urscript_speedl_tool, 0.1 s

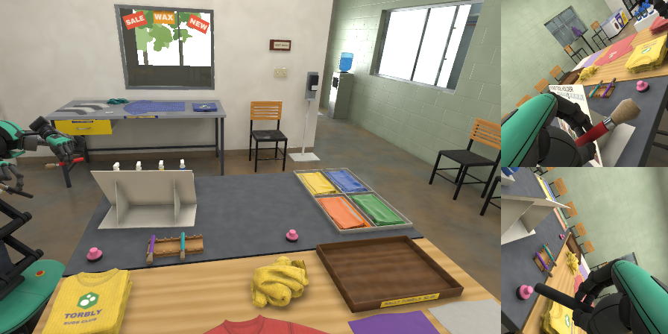R -808 520 895, 50 80 -33, 86 -40 33, 10, tips 16 36 124, 24 61 125, 6 61 125, -10 43 56, -22 42 51. L -805 547 1199, 33 93 -18, -82 38 43, 11, tips 15 -36 123, 24 -61 124, 7 -62 125, -10 -43 56, -22 -42 51. Base. Camera 806, 2 41 91, 100 -4 0

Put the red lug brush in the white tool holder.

speedl(in_tool([0.000, 0.000, 0.000, 0.00, 0.00, 0.00]), a=5) # right
rq_move(255) # right
set_thumb([0.000, 0.000, 0.000]) # right
set_index([0.000, 0.000, 0.000]) # right
set_middle([0.000, 0.000, 0.000]) # right
set_ring([0.000, 0.000, 0.000]) # right
set_little([0.000, 0.000, 0.000]) # right
speedl(in_tool([0.000, 0.000, 0.000, 0.00, 0.00, 0.00]), a=5) # left
rq_move(255) # left
set_thumb([0.000, 0.000, 0.000]) # left
set_index([0.000, 0.000, 0.000]) # left
set_middle([0.000, 0.000, 0.000]) # left
set_ring([0.000, 0.000, 0.000]) # left
set_little([0.000, 0.000, 0.000]) # left
set_base([-0.037, 0.129, -0.05])
